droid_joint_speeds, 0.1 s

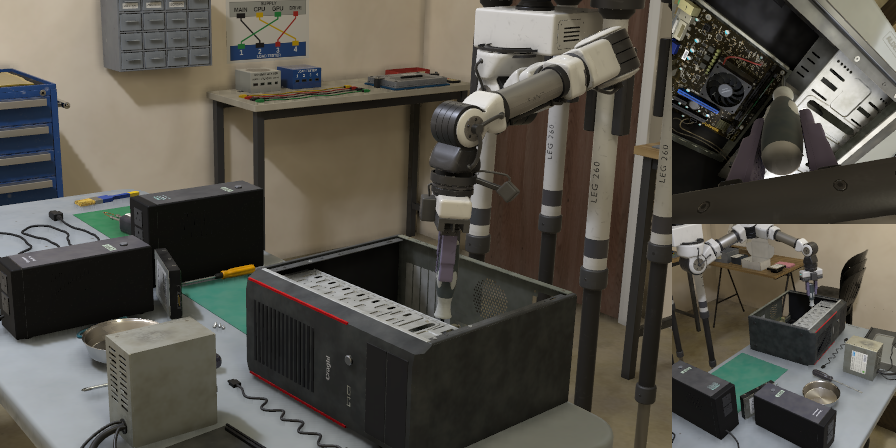R joints -72 112 107 85 67 72 -146, 749 299 240, 7 0 -100, 66 75 5, 31. Torso joints 674. Base. Camera 1837 1256 731, -64 -71 -28, -75 67 1

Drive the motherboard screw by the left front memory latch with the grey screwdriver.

[0.04, 0.02, 0.05, -0.08, -0.08, 0.04, -0.35, 0.80, 0.000, 0.000, 0.000, 0.00]
